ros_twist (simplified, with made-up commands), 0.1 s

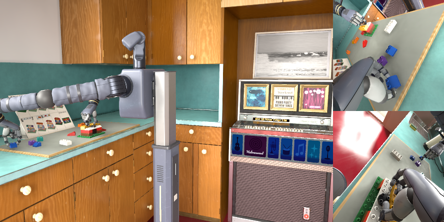R 385 29 76, -3 -5 -100, -2 100 -5, 26, tips 16 18 107, 17 75 107, 7 44 68, -10 42 59, -22 41 53. L 575 439 39, 11 -5 -99, 45 89 0, 15, tips 15 -26 124, 15 -69 125, 6 -44 74, -10 -40 66, -21 -39 60. Base. Camera -809 1490 413, 42 -90 -13, -91 -42 -1

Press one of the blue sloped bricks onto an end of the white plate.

right_twist: {linear: {x: -0.006, y: 0.011, z: -0.042}, angular: {x: 0.05, y: -0.01, z: 0.00}}
right_gripper: {position: 0.027}
right_thumb: {thumb_x: 0.000, thumb_y: 0.000, thumb_z: 0.000}
right_index: {index_x: 0.000, index_y: 0.000, index_z: 0.000}
right_middle: {middle_x: 0.000, middle_y: -0.005, middle_z: 0.019}
right_ring: {ring_x: 0.000, ring_y: 0.009, ring_z: 0.003}
right_little: {little_x: 0.006, little_y: -0.022, little_z: 0.021}
left_twist: {linear: {x: 0.001, y: -0.001, z: 0.114}, angular: {x: 0.00, y: 0.00, z: 0.00}}
left_gripper: {position: 0.000}
left_thumb: {thumb_x: 0.010, thumb_y: -0.081, thumb_z: -0.051}
left_index: {index_x: 0.011, index_y: 0.081, index_z: -0.051}
left_middle: {middle_x: 0.000, middle_y: 0.000, middle_z: 0.000}
left_ring: {ring_x: 0.000, ring_y: 0.000, ring_z: 0.000}
left_little: {little_x: 0.000, little_y: 0.000, little_z: 0.000}
cmd_vel: {linear: {x: 0.000, y: 0.000}, angular: {z: 0.00}}
